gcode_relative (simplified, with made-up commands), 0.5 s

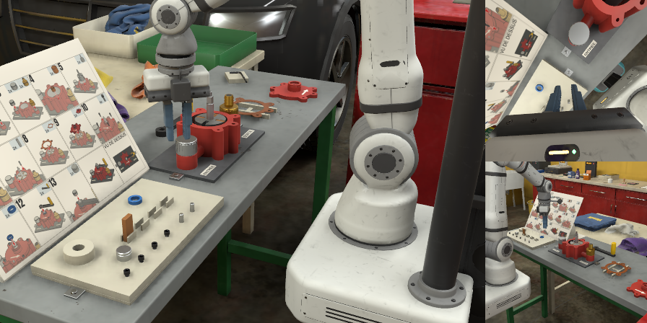R 421 91 112, 0 0 -100, -75 -66 0, 20. Camera -94 989 558, 35 -83 -44, -92 -40 1

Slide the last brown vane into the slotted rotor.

G91 G1 X-8.2 Y130.2 Z-26.6 A-0.4 B-0.1 C-27.5 S19.8
